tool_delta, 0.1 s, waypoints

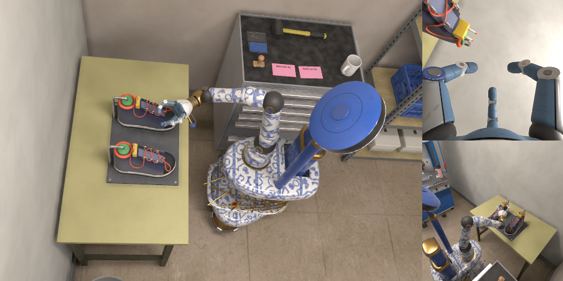R 68 1668 902, -78 -4 -62, 2 -100 5, 58, tips 0 -37 139, 32 19 139, -32 19 139. Base. Camera 1962, 15 89 44, 99 -17 0

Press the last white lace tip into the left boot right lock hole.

R500506486500501500501t500500500i499500500m501500500 B500500500
